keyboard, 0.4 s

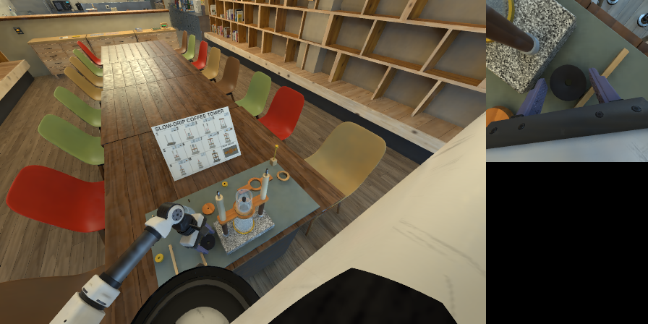R -140 710 241, 42 91 -8, -18 0 -98, 69. Base. Head -32 46. Camera 1465, 0 72 69, 100 0 0

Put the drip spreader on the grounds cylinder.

> f1 x40
